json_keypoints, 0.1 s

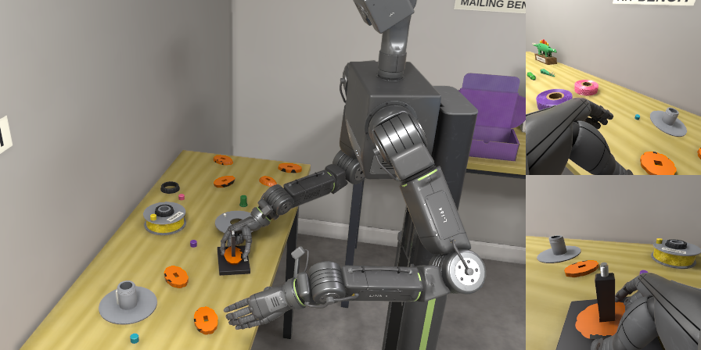R 434 -20 27, 20 61 -77, 94 -35 -3, 35, tips 13 7 104, 13 71 105, 5 38 52, -8 35 47, -18 35 43. L 404 354 158, 43 -64 -64, -83 -56 0, 81, tips 13 10 103, 18 -89 104, 3 -90 105, -11 -90 102, -24 -88 86. Base. Camera 430 1364 1000, -5 -89 -46, -100 4 2
{"right": {"points": [409.9, -93.1, 118.9, 408.4, -10.4, 27.7, 460.2, -29.4, 26.3], "thumb": [12.8, 6.6, 104.3], "index": [13.0, 70.7, 105.3], "middle": [5.1, 38.2, 52.4], "ring": [-8.1, 35.4, 46.9], "little": [-18.3, 35.1, 42.7]}, "left": {"points": [353.4, 431.1, 234.6, 362.7, 326.5, 157.9, 446.2, 382.5, 157.4], "thumb": [12.7, 10.4, 103.3], "index": [17.7, -89.1, 104.2], "middle": [3.4, -89.6, 105.2], "ring": [-10.5, -90.1, 102.1], "little": [-23.6, -87.9, 85.7]}, "base": [0.0, 0.0, 0.000]}

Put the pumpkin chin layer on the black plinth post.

{"right": {"points": [405.9, -106.2, 126.7, 403.7, -21.3, 37.1, 458.0, -41.3, 35.5], "thumb": [12.7, 4.2, 104.3], "index": [13.0, 72.6, 105.3], "middle": [5.1, 38.2, 52.3], "ring": [-8.2, 35.6, 46.7], "little": [-18.1, 35.1, 42.6]}, "left": {"points": [353.5, 430.8, 234.9, 362.8, 326.3, 157.9, 446.3, 382.4, 157.6], "thumb": [12.7, 10.3, 103.3], "index": [17.7, -89.0, 104.3], "middle": [3.4, -89.5, 105.3]}}
